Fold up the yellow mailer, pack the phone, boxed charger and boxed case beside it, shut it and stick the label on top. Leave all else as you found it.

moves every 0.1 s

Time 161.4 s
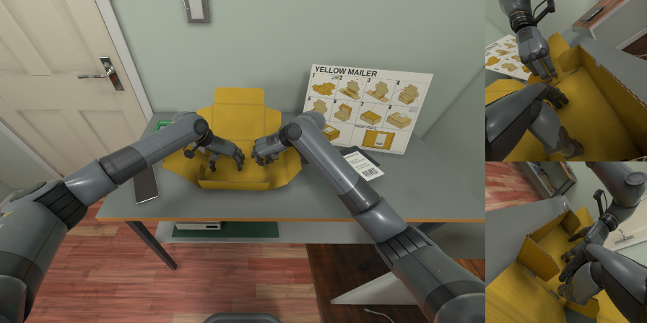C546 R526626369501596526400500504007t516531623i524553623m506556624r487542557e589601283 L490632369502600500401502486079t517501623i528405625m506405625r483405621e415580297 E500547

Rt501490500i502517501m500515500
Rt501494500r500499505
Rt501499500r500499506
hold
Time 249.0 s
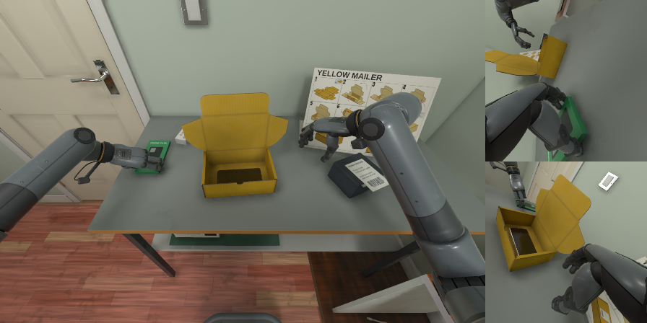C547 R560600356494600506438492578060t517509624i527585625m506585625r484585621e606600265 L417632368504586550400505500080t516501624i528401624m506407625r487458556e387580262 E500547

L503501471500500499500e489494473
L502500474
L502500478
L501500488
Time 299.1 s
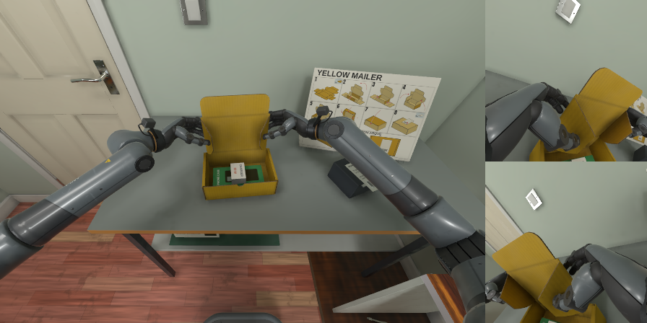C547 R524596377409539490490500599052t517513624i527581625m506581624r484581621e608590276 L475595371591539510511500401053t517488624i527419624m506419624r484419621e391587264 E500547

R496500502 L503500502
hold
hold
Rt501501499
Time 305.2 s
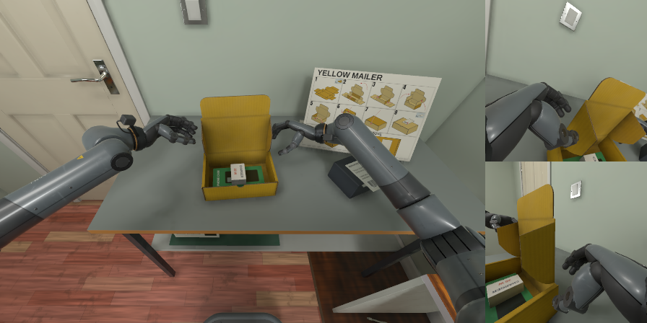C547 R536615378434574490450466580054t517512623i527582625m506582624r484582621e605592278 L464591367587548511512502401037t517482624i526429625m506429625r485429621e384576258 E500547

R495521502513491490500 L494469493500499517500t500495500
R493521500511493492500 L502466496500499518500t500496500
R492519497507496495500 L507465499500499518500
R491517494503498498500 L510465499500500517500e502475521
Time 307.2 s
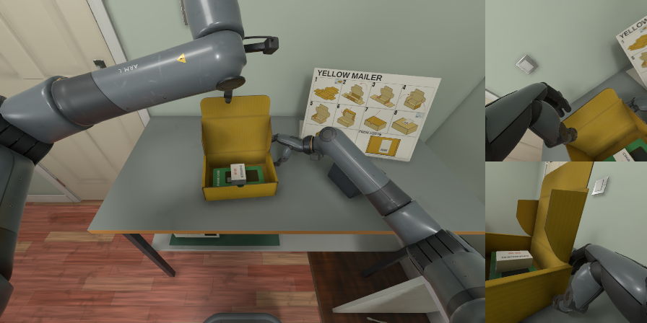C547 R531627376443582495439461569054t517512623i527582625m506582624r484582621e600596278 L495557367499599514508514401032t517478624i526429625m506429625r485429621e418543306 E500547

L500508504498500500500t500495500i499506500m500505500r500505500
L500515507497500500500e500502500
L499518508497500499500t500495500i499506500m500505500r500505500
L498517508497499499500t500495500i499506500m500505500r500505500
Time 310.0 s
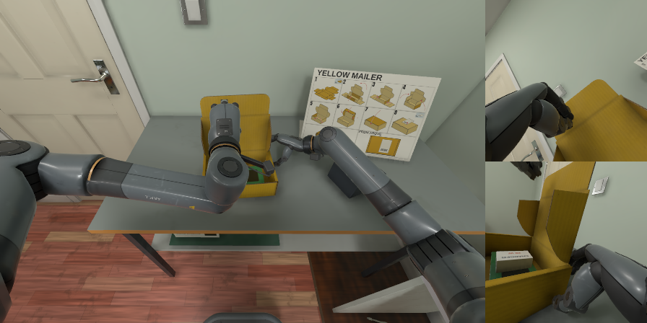C547 R531627376442582495439461569054t517512623i527582625m506582624r484582621e600596278 L496574360492554583505584446000t516458623i524448625m506440624r487449621e412559302 E500547

L501516492518500502500
L501520492516500502500
L501514495510500501500
hold
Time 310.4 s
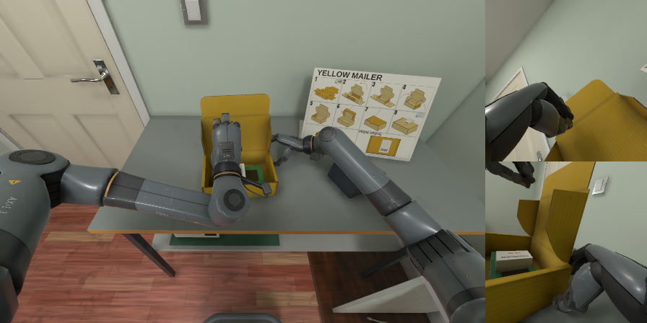C547 R531627375442582495439461569054t517512623i527582625m506582624r484582621e600596278 L496580357490537592504593463000t516458623i524448625m506440624r487449621e415565302 E500547

hold
L500499500500500500500
L499498500499500500500i500502499
L499491502493500499500t501503500i500496500m500496500r499494500
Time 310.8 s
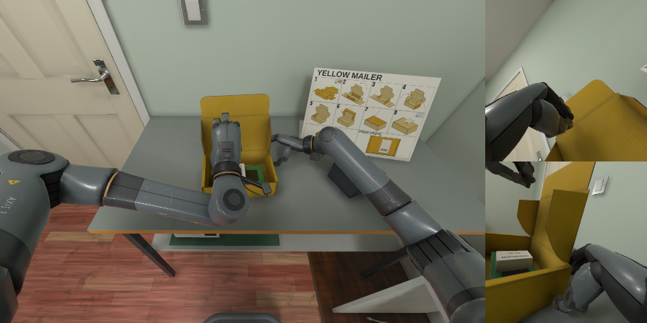C547 R531627375442582495439461569054t517512623i527582625m506582624r484582621e600596278 L496580358490539592504592461000t516458623i524448625m506440624r487449621e414565302 E500547

L500482503486500499500t500514501i501487501m500490500r499486501e493484500
L500478503483500499500t501521500i502480500m500487500r498482500
L500478502482500498500t500519500i501485500r498483500
L499478503482500498500i501489499m500494500r499489499
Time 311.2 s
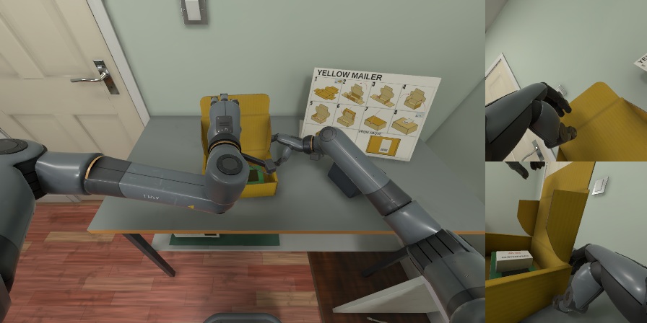C547 R531627376442582495439461569054t517512623i527582625m506582624r484582621e600596278 L496571359492561579506579439033t517478623i526430625m506427624r485429621e412559302 E500547

L499479503483500498500
L499479504483499498500e500484502
L500479504482499499500
L500481506482500499500
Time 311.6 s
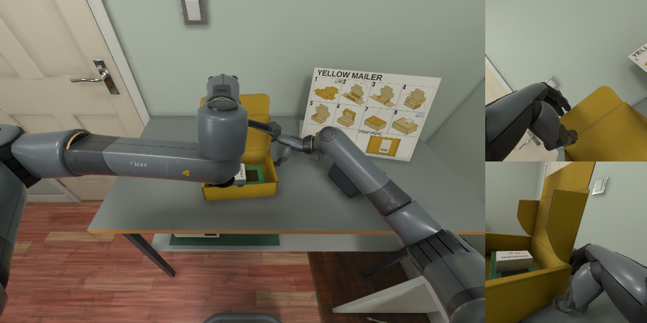C547 R531627376442582495439461569054t517512623i527582625m506582624r484582621e600596278 L496563360494580559508560420038t516481623i526426625m506426624r485426621e411552302 E500547

R500500500 L499484508483500498500
L498487511483500498500
L499490513483500498500
Re500500499 L499494515483500498500e508489505
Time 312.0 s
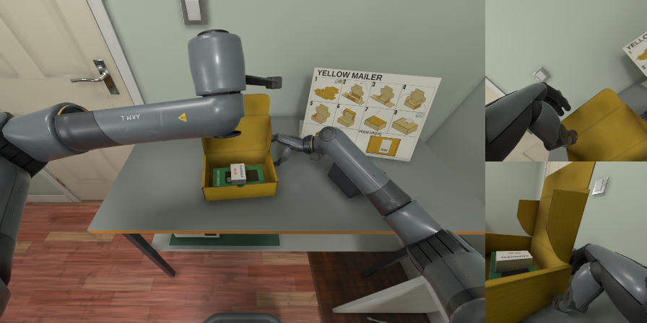C547 R531627376442582495439461569054t517512623i527582625m506582624r484582621e600596278 L496558364496593536509537407038t516481623i526426625m506426624r485426621e414548304 E500547

L498497518482500499500
L498498520482500499500
L497499521483500498500
L497500522484499498500
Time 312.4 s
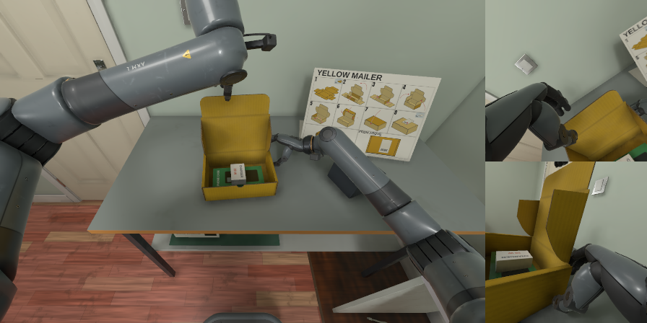C547 R531627376442582495439461569054t517512623i527582625m506582624r484582621e600597278 L495558372499600510510510401038t516481623i526426625m506426624r485426621e419545307 E500547

L498500520485499498500
L499500511491500499500
hold
L499500500500500500500
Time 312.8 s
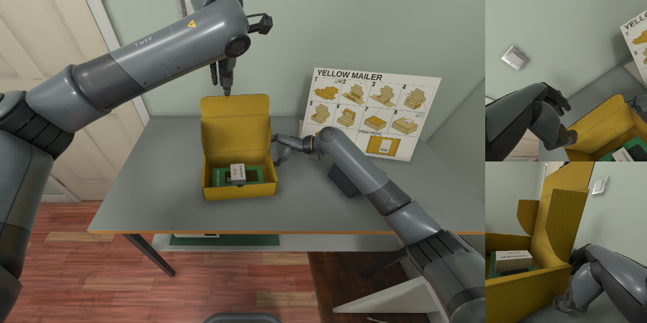C547 R531627376442582495439461569054t517512623i527582625m506582624r484582621e600596278 L494558376500600498510498400038t516481623i526426625m506426624r485426621e424543309 E500547

hold
L500500500
L501502500t501497500i500502500m500503500r500503500
L500511499t501495500i500505500m500505500r500505500
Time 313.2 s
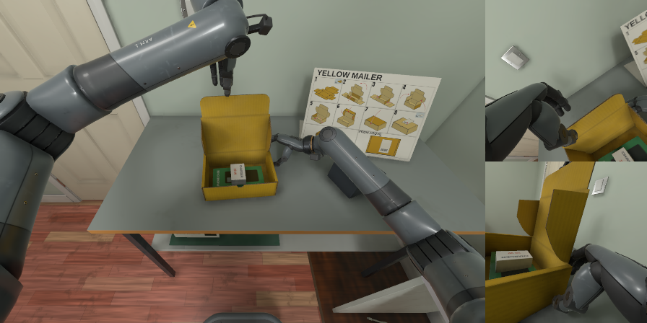C547 R531627376442582495439461569054t517512623i527582625m506582624r484582621e600596278 L494559376500600498510498401036t517480623i526427625m506427624r485427621e424543309 E500547

L500520499
L500524499t500496500i500505500m500505500r500505500
L500523499i500505500m500505500r500505500
L500514499t500497500i500505500m500505500r500505500
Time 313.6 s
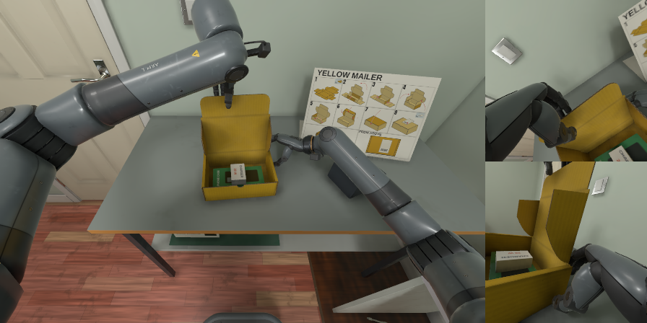C547 R531627376442582495439461569054t517512623i527582625m506582624r484582621e600596278 L495569375500600498510498401025t517475623i525433625m506434624r486434621e422548308 E500547

L500504500i500505500m500505500r500505500
L500500500t500497500i500505500m500505500r500505500
Lt500497500i500505500m500505500r500505500
Lt500497500i500505500m500505500r500505500
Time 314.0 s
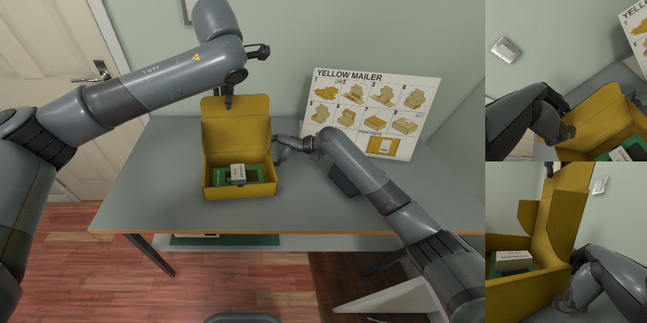C547 R531627376442582495439461569054t517512623i527582625m506582624r484582621e600596278 L494569376500600498510498401016t517472623i525439625m506439625r486439621e422549308 E500547

Lt500496500i500505500m500505500r500505500
Li500505500m500505500r500505500
Lt500496500i499505500m500505500r500505500
Lt500496500i499506500m500505500r500505500
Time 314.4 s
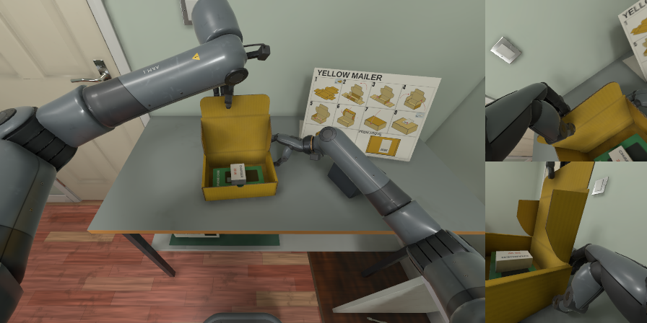C547 R531627376442582495439461569054t517512623i527582625m506582624r484582621e600597278 L494569376500600498510498401006t517468623i524445625m506445625r487445621e422549308 E500547

Lt500496501m500504500
Lt500496501
Lt500495500
Lt500493498i500505499m500502499r500505500
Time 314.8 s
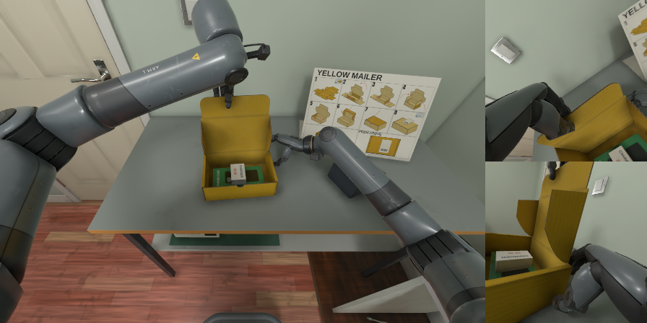C547 R531627376442582495439461569054t517512623i527582625m506582624r484582621e600596278 L494569376500600498510498401001t517465624i524448625m506448625r487448621e422549308 E500547

Lt502482493i499512495m500506497
Lt503472487i499518492m500509495r500505498
Lt504469485i499518491m500509495r501506497
L500500499501500500500t504468485i498519491m500510495
L500500496508500501500e492498497
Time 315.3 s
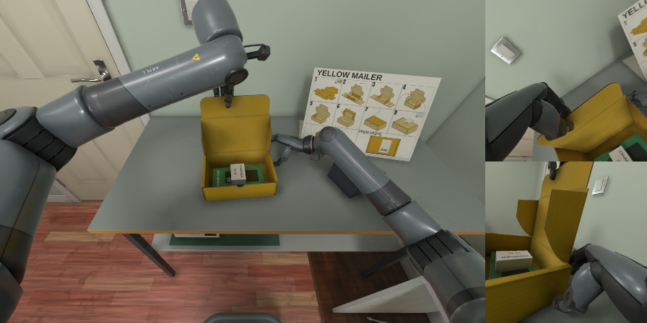C547 R531627376442582495439461569054t517512623i527582625m506582624r484582621e600596278 L495569376500600499510499400000t517463623i524450625m506450624r487450621e422549308 E500547

Re500500500 L500500492514500501500t505469485e486502494
L500501490517500501500m500509495
L500501491518500502500
L501502491518500502500
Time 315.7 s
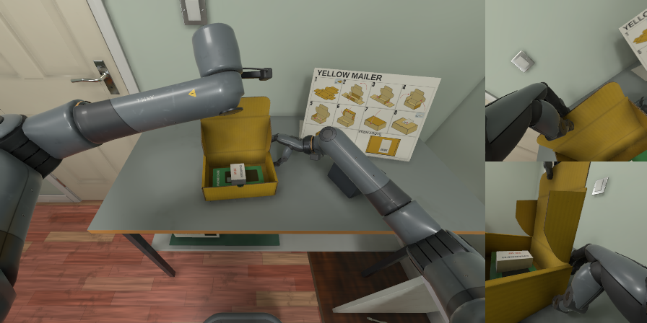C547 R531627376442582495439461569054t517512623i527582625m506582624r484582621e600597278 L495569373497597523509523403000t517463623i524450625m506450624r487449622e416551305 E500547

L501503491517500501500
L501504490517500501500
L501505490518499502500
L502507490518499502500e494507496
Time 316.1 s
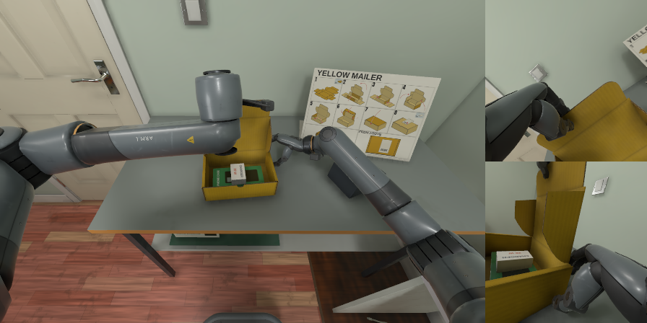C547 R531627376442582495439461569054t517512623i527582625m506582624r484582621e600597279 L495569369495588548508548413000t517463623i524450625m506450624r487449622e412555303 E500547

L502508490517500502500
L501510490517500502500
L501511492518500502500
L501513493518500502500r501507496
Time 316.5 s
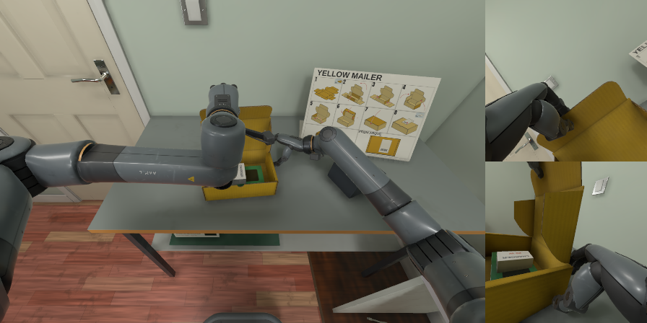C546 R531627376442582495439461569054t517512623i527582625m506582624r484582621e600596279 L495570365493572569507570428000t517463623i524450625m506449625r487449622e411558302 E500547

L501514493518500501500e502511499
L501516494517500501500e504510500
L501517495517499502500e506512501
L501522496517499502500e507515501
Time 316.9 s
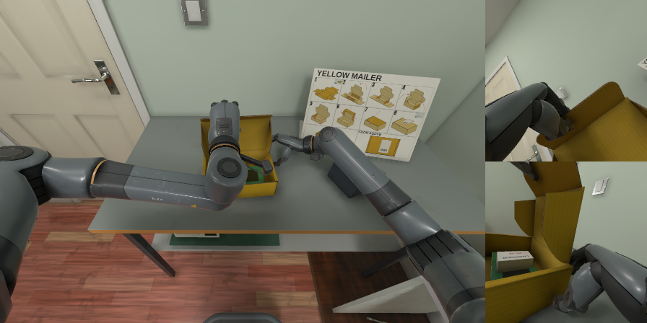C546 R531627376442582495439461569054t517512623i527582625m506582624r484582621e600597279 L496574362491550586505587450000t516462623i524449625m506449625r487449621e412562302 E500547

L501524496515500502500e508515501
L501518498508500501500
L501510501502500500500
Lt506470486r500505498
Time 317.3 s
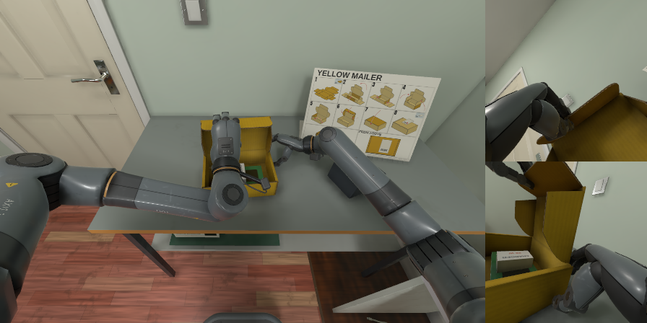C547 R531627376442582495439461569054t517512623i527582625m506582624r484582621e600597279 L496579360491536593503593464000t516463623i524449625m506449624r487450621e414566302 E500547

hold
Lt504477491i499515494m500507497r500504498
L504505500t501492497i500505498m500502499r500501499
L507506498t499500500i500499500m500499500r500499500
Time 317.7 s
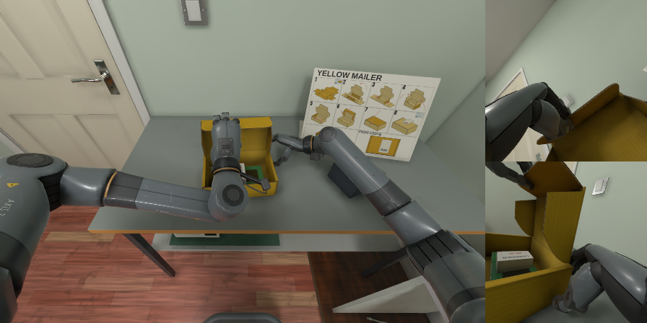C546 R531627376443582495439461569054t517512623i527582625m506582624r484582621e600597279 L496579360491536593503593464000t517464624i524449625m506449624r487450621e414567302 E500547

L508508496t500501500i500498501r500498500
L508510495t500501500i500498500m500498500r500498500
L505515496t500502500i500498500m500498500r500498500
Ri500499500 L502521498497500500500t500505500i501495499m500493500r499493500
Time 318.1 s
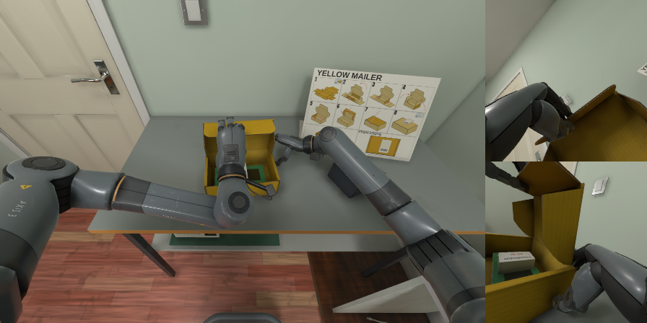C547 R531627376442582495439461569054t517512623i527582625m506582624r484582621e600597279 L499582357491537593504593463004t516466624i524445626m506445625r487447621e417570302 E500547

L501524500495500500500t500510500i501487498m500492498r499487500e502509498
L501525500493500499500t501516499i502482497m500486498r498481500e502506499
L501519500t501516500i502481497m500483498r499488500e501505499
L500511501t500508500i501489499m500487497r499491500
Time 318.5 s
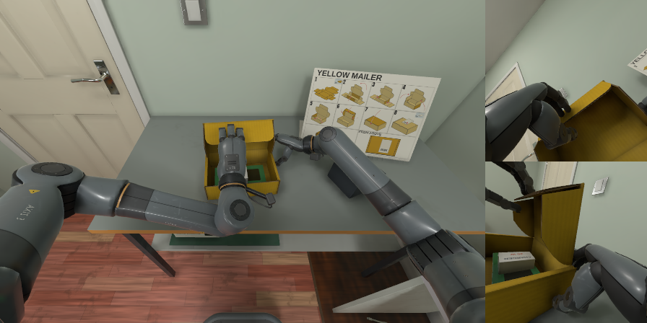C547 R531627376442582495439461569054t517512623i527582625m506582624r484582621e600596279 L499591356491542590504591458038t517480623i526427623m506425625r485430621e417573301 E500547

L500506501t500501500i500498501
L499502500498500500500t500497500i500503502m500500499r500499500
L496489499492499500500i500505501m500505502
L493475498485499499500m500506502r500502499
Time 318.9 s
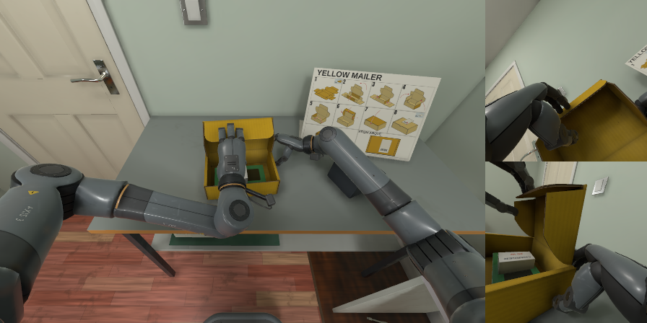C547 R531627376442582495439461569054t517512623i527582625m506582624r484582621e600596278 L499590355491547588505588453043t517481624i526422625m506421623r485425621e416572301 E500547

L493468497482499498500i499506500m500505502r500501500e485482498
L494467497482500498500e490479500
L497469501482500499500i500504500
L499470505482500499500i500501500
